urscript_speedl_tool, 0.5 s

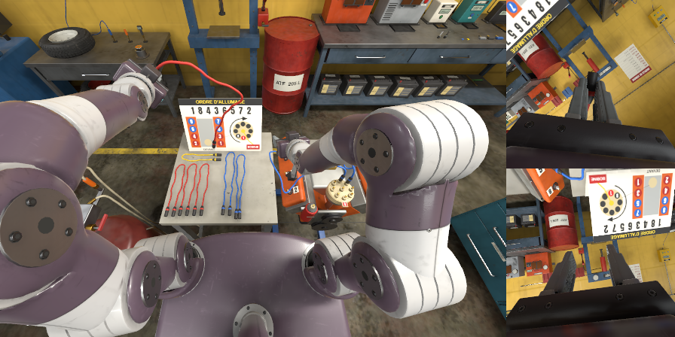R 108 518 458, -16 55 82, -98 0 -19, 50. L -271 295 488, -17 32 93, -66 -74 13, 14. Base. Head 0 57. Camera 1749, 0 84 54, 100 0 0

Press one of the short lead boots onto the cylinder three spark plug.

speedl(in_tool([0.000, 0.000, 0.000, 0.00, 0.00, 0.00]), a=5) # right
rq_move(121) # right
speedl(in_tool([0.000, 0.000, 0.000, 0.00, 0.00, 0.00]), a=5) # left
rq_move(255) # left
set_base([0.000, 0.000, 0.000])
set_head([0.00, 0.00])
